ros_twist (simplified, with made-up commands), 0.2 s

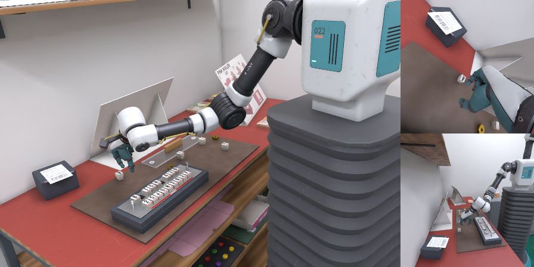R 405 -535 80, -15 -2 -99, 23 -97 -2, 23, tips 15 21 124, 15 73 125, 7 44 74, -10 40 66, -22 39 60. Base. Camera 736 485 637, -49 -77 -40, -83 56 -7

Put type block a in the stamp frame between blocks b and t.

twist: {linear: {x: 0.069, y: -0.142, z: -0.022}, angular: {x: -0.11, y: 0.32, z: -0.04}}
gripper: {position: 0.022}
thumb: {thumb_x: 0.000, thumb_y: 0.000, thumb_z: 0.000}
index: {index_x: 0.000, index_y: 0.000, index_z: 0.000}
middle: {middle_x: 0.000, middle_y: 0.000, middle_z: 0.000}
ring: {ring_x: 0.000, ring_y: 0.000, ring_z: 0.000}
little: {little_x: 0.000, little_y: 0.000, little_z: 0.000}
cmd_vel: {linear: {x: 0.000, y: 0.000}, angular: {z: 0.00}}
